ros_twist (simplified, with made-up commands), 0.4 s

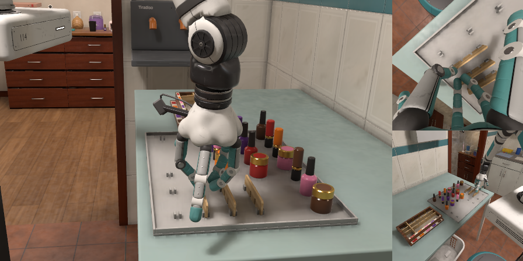R 540 -180 70, -4 13 -99, 97 23 0, 12, tips 0 -14 146, 113 -37 129, 9 12 147, -9 11 146, -112 -37 129. Base. Camera 570 -847 394, -7 94 -33, 100 9 3

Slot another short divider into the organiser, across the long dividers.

twist: {linear: {x: 0.001, y: 0.005, z: -0.002}, angular: {x: 0.00, y: 0.00, z: 0.00}}
gripper: {position: 0.012}
thumb: {thumb_x: 0.000, thumb_y: 0.000, thumb_z: 0.000}
index: {index_x: 0.000, index_y: 0.000, index_z: 0.000}
middle: {middle_x: 0.000, middle_y: 0.000, middle_z: 0.000}
ring: {ring_x: 0.000, ring_y: 0.000, ring_z: 0.000}
little: {little_x: 0.000, little_y: 0.000, little_z: 0.000}
cmd_vel: {linear: {x: 0.000, y: 0.000}, angular: {z: 0.000}}
